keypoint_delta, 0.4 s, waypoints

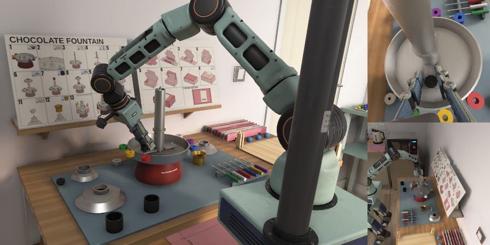R -110 375 970, 39 83 40, 71 0 -70, 29. Base. Camera 1358, 1 29 96, 100 -5 0

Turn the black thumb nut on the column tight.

R485500477500500500500500500 B500500500
